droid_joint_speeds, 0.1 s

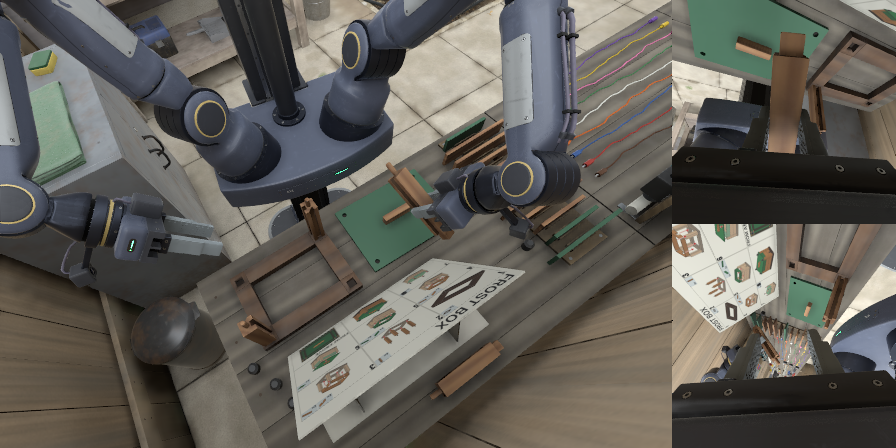R joints 52 -1 28 114 28 71 29, 355 -231 337, 16 69 -70, -87 -23 -43, 52. L joints 4 37 11 89 -4 84 41, 407 141 244, -49 -28 -83, 46 -89 3, 29. Torso joints 582. Base. Camera 646 -93 777, -46 11 -88, 39 92 -9

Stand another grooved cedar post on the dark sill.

[0.08, -1.00, 0.53, 0.40, 0.41, -0.19, 0.11, 0.53, -0.36, 0.23, 0.08, -0.13, 0.41, 0.22, 0.71, 1.00, -0.005, 0.000, 0.000, 0.00]
